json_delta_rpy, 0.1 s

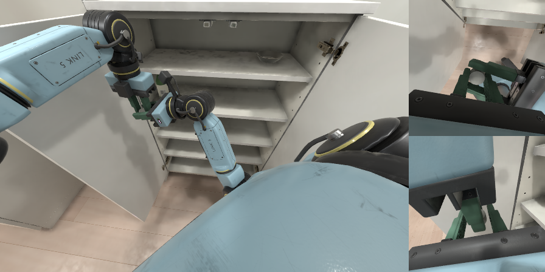R 494 -113 876, 78 55 -29, 59 -81 3, 41. L 489 -117 877, 2 -2 -100, -81 -59 -1, 28. Camera 84 -49 1145, 54 -42 -73, -62 -79 0

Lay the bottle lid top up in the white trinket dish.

{"right": {"grip": 0.33}, "left": {"grip": 0.00}}
